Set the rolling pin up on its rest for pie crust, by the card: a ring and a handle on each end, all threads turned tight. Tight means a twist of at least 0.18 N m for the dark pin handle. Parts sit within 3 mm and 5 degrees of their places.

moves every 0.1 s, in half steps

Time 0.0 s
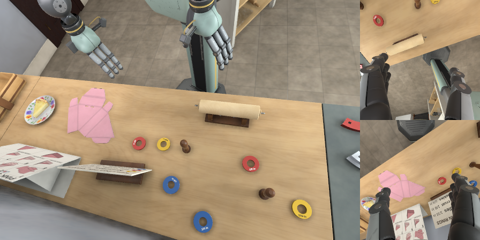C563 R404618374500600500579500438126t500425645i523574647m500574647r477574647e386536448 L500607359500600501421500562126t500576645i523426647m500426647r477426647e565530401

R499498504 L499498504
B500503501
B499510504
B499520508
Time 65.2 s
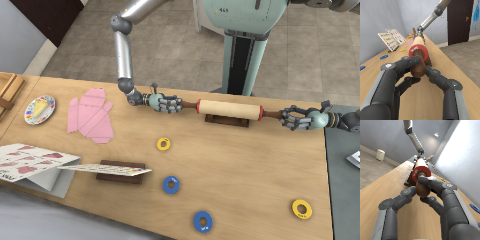C563 R467681359597500477480454413024t500485643i523504642m500527648r477506642e407630444 L574682335403504523523536590024t500517643i523492643m500475648r477496641e671627378

R502498501539500492500 L499498502461502508500t500478490i500504499m500527490r500501500
Rt500520491m500467488r500498500 L498496499488502503500
hold
hold
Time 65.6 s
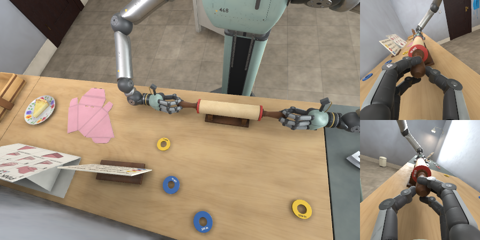C563 R467681359597500477479464409023t500485643i523503642m500527648r477504642e407631444 L574681335403504523522545586024t500517643i523494643m500475648r477497641e672626377

L500498503500500500500i500501499m500528489
hold
L500498500
hold
L500498503500500500500
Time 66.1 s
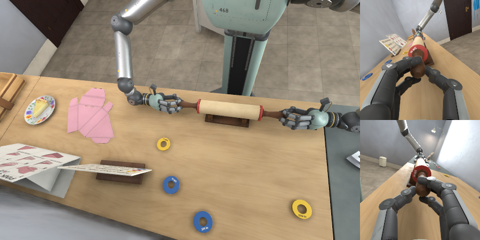C563 R467681359597500477479463409023t500485643i523503642m500527648r477504642e407631444 L574682335403504523522545587024t500517643i523494642m500475648r477497641e672626377

Li500500501m500529489
Ri500502501m500466487
hold
Rt500515494m500476493 Lt500484494m500523493
R500498500506500499500t500505498i500501500m500491498 L498498499493502502500t500494498m500508498
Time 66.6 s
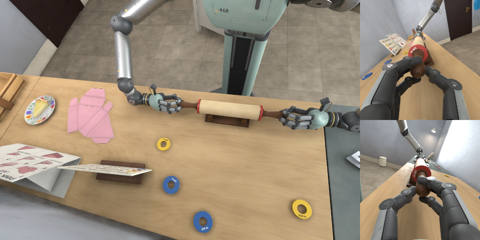C563 R467681359597500477479463409024t500485643i523503642m500527648r477504642e407631444 L575682335403504523522544587024t500517643i523494643m500475648r477497641e672626378

R500498500508500499500t500499500m500500501 L498498499489502501500t500500499m500499500
Rm500501500r500501500 L498498499t500500499i500499500r500499500
Ri500502500r500502500 L498498499497500500500t500500499i500498500m500499500r500498500
R500500500501500498500t500500499m500500499 Lm500499500
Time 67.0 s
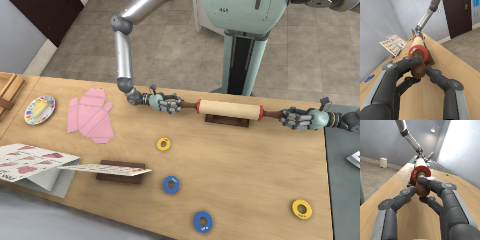C563 R467681359597501477479467408028t500483644i523503642m500529649r477504642e407631444 L574681335403504523522548585029t500520643i523494643m500473648r477496641e672625377

Rt500498500i500505501m500503500r500504501 L503500500t500501500i500496500m500497500r500496501
R493500502t500492500i500515503m500505499r500511502 L508500499t500506501i500489502m500495500r500488503
R485498503t500486501i500522504m500507499r500519503 L515498497t500513501i500482503m500493499r500480504
R472498506t500482500i500529503m500507498r500521503 L525498494t500517501i500479503m500492499r500478504
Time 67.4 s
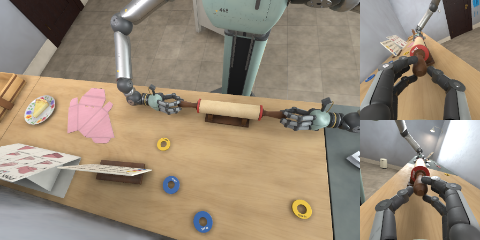C563 R466681359597500477478467408036t500478644i523512643m500532648r477511643e407630444 L575681335403504523522549585036t500524644i523487644m500470648r477489643e672625377

R463498512t500483500i500519502m500507499r500518502 L536498495t500512501i500483502r500482503
R455494516t500492500i500510501m500504499r500512501 L545494494t500505500m500497499
R451486515t500499501m500501500 L549486492m500500499r500494501
R452474513m500498500r500503501 L547472491m500502500r500497500
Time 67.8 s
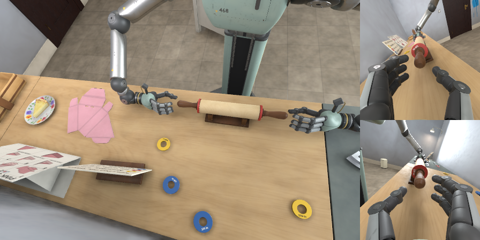C563 R456679362597500477478467408058t500463644i523533646m500538647r477532646e406626443 L585680332403504523522549585054t500536645i523467646m500464646r477468647e674620376

R456462511 L545460491m500502500
R464452510m500497500 L538452494i500499500
R471448511m500497500 L528448496e506492515
R481452508 L518452499e503504515
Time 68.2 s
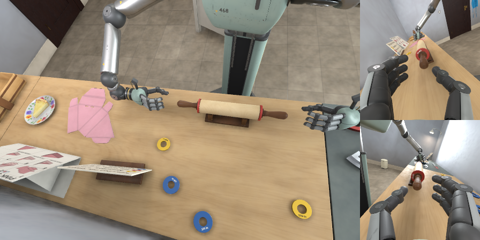C563 R448670363597500477478467408054t500464645i523534646m500536647r477534647e403620446 L594671330403505523522548585053t500536645i523467646m500465647r477466647e676616379

R489464504 L512464501e501508511
R496480502 L504480501e500506503
hold
hold
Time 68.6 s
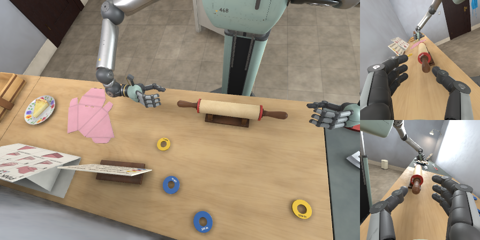C563 R447665364597500477478467408053t500464645i523534646m500535647r477534647e403617447 L595666330403504523522549585053t500536645i523466646m500465647r477466647e676617381

L502498501
hold
hold
hold
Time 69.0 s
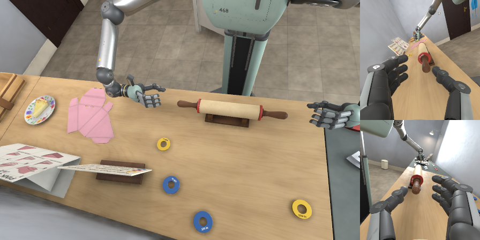C563 R447665364597500477479467408053t500464645i523534646m500535647r477534647e403617447 L595666330403504523522549585053t500536645i523466646m500465647r477466647e676617381

hold
hold
hold
hold
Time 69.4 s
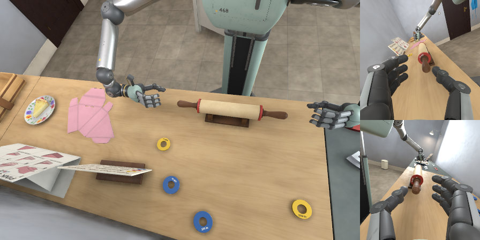C563 R447665364597500477479467408053t500464645i523534646m500535647r477534647e403617447 L595666330403504523522549585053t500536645i523466646m500465647r477466647e676617381

hold
hold
hold
hold
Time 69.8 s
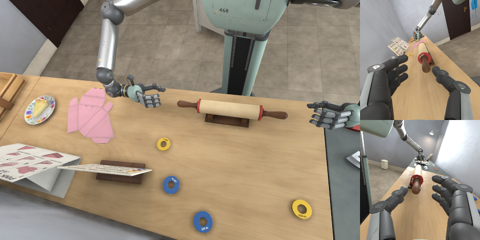C563 R447665364597500477479467408053t500464645i523534646m500535647r477534647e403617447 L595666330403504523522549585053t500536645i523466646m500465647r477466647e676617381

done
